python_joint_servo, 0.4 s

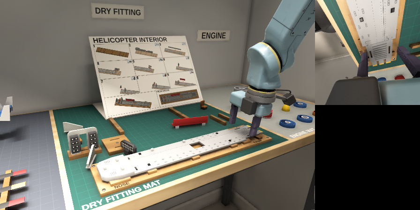R joints 57 19 31 136 -25 28 -107, 365 -170 37, 9 0 -100, 100 -2 9, 63. Torso joints 431. Camera 15 300 287, 84 -44 -32, -47 -88 1
arm.servo_j([0.989, 0.330, 0.535, 2.380, -0.443, 0.480, -1.871])
arm.gripper.move(0.063)
torso.move(0.431)

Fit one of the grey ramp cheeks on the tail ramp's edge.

arm.servo_j([0.747, 0.231, 0.503, 2.383, -0.337, 0.564, -1.412])
arm.gripper.move(0.050)
